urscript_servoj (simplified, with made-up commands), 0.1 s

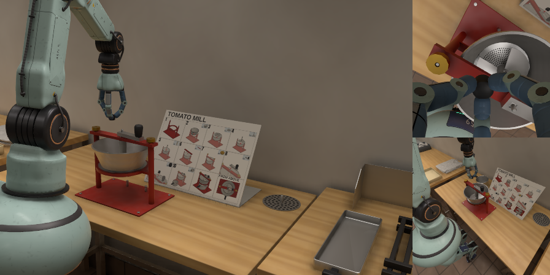R joints -17 0 117 -1 53 106, 354 115 289, 2 3 -100, 3 -100 -3, 15, tips 0 -14 146, 15 8 146, -13 8 146. Torso joints 259. Base. Camera -696 -895 616, 83 49 -27, 51 -86 3
servoj([-0.2999, -0.0049, 2.0454, -0.0249, 0.9295, 1.8559])
rq_move(229)
set_thumb([0.000, -0.014, 0.146])
set_index([0.015, 0.008, 0.146])
set_middle([-0.013, 0.008, 0.146])
set_torso([0.259])
set_base([0.000, 0.000, 0.0000])

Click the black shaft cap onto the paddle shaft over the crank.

servoj([-0.1970, -0.0707, 2.1245, -0.0276, 0.9124, 1.7298])
rq_move(208)
set_thumb([0.000, 0.014, 0.127])
set_index([-0.021, -0.012, 0.115])
set_middle([0.022, -0.012, 0.115])
